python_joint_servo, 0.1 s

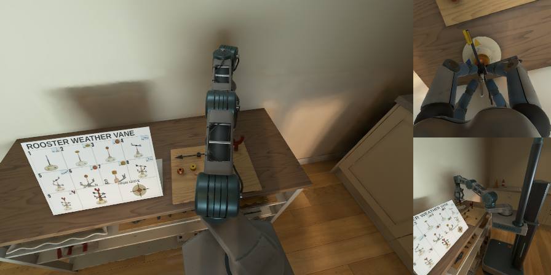R joints -25 42 59 31 18 90 -63, 706 -103 148, 0 0 -100, 88 47 0, 32, tips 0 -26 156, 26 0 156, 0 25 156, -26 0 157. Torso joints 573. Base. Head -13 48. Camera 17 146 723, 65 -15 -75, -23 -97 0
arm.servo_j([-0.443, 0.738, 1.023, 0.539, 0.319, 1.578, -1.099])
arm.gripper.move(0.032)
arm.move_thumb(0.000, -0.026, 0.156)
arm.move_index(0.026, 0.000, 0.156)
arm.move_middle(0.000, 0.025, 0.156)
arm.move_ring(-0.026, 0.000, 0.157)
torso.move(0.573)
base.move(0.000, 0.000, 0.000)
head.move(-0.230, 0.843)

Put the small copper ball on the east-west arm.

arm.servo_j([-0.228, 0.480, 0.844, 0.707, 0.224, 1.589, -0.962])
arm.gripper.move(0.039)
arm.move_thumb(0.000, -0.029, 0.157)
arm.move_index(0.029, 0.000, 0.157)
arm.move_middle(0.000, 0.028, 0.157)
arm.move_ring(-0.028, 0.000, 0.157)
head.move(-0.232, 0.843)
